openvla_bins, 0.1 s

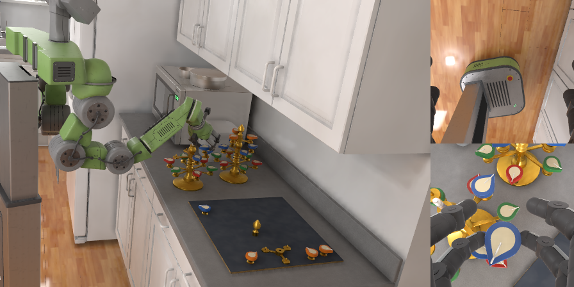R -34 -2 1934, 22 47 85, 90 25 -36, 45, tips 18 -31 146, 18 31 147, -18 24 146, -18 -24 146. L -786 -29 2269, -13 93 35, 91 -2 41, 126, tips 18 74 147, 18 -74 147, -18 -74 147, -18 74 147. Base. Camera 893, 13 -93 -35

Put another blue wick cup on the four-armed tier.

111 129 135 129 119 125 92 128 128 128 128 128 128 128 128 128 128 128 128 128 128 128 128 128 128 255 128 128 128 128 128 128 128 128 128 128 128 128 128 128 128
